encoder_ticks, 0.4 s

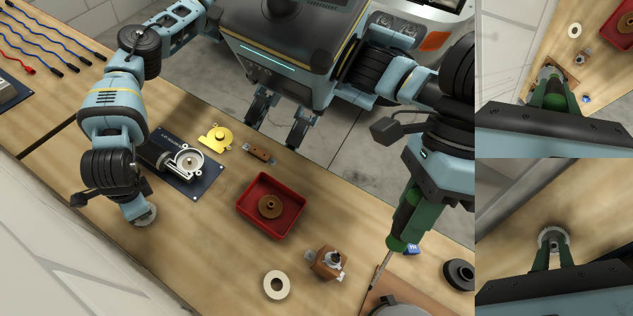R joints 130 -1 -101 41 -77 88 -118, 660 -35 879, 1 -1 -100, -36 -93 1, 18. L joints 161 65 -88 106 89 -109 146, 488 407 1142, 43 20 -88, -83 -28 -48, 29. Torso joints 322. Base. Camera 725 272 1494, -45 -28 -85, -57 82 3
3525,2031,894,2512,1169,3049,710,18,3881,2791,1048,3254,3065,809,3711,29,322,0,0,2048

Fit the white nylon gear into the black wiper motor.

3546,2028,903,2503,1177,3072,705,0,3882,2791,1048,3255,3065,809,3711,0,322,0,0,2048
